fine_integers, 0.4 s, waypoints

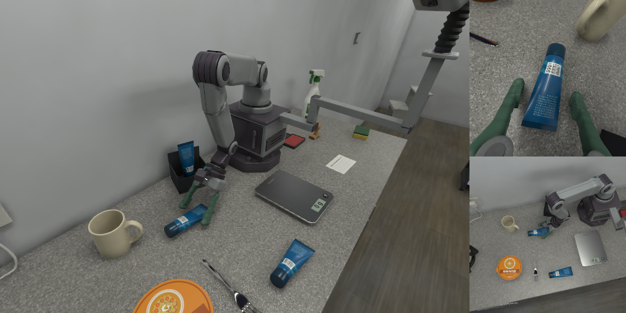R 382 80 26, 64 0 -77, 0 -100 1, 80. Camera 682 477 539, -64 -54 -54, -65 76 2
38195,7968,2584,29479,80,10696,7980

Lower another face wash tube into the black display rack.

38398,7952,2187,29489,76,10656,7980
